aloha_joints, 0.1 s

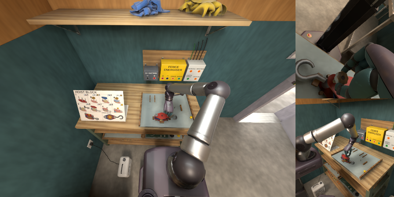R joints 29 69 46 83 -36 85 -154, 465 -15 109, -1 2 -100, -100 0 1, 11, tips 15 28 124, 15 64 125, 7 45 62, -10 42 56, -22 41 51. Torso joints 824. Base. Camera 19 155 864, 63 2 -78, 3 -100 0
[0.511, 1.199, 0.801, 1.450, -0.633, 1.489, -2.694, 0.12, 0.015, 0.028, 0.124, 0.015, 0.064, 0.125, 0.007, 0.045, 0.062, -0.010, 0.042, 0.056, -0.022, 0.041, 0.051, 0.824, 0.000, 0.000, 0.000]

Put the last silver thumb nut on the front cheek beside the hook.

[0.507, 1.212, 0.795, 1.445, -0.638, 1.480, -2.696, 0.00, 0.016, 0.046, 0.119, 0.017, 0.047, 0.120, 0.007, 0.045, 0.063, -0.010, 0.042, 0.057, -0.021, 0.041, 0.051, 0.824, 0.000, 0.000, 0.000]
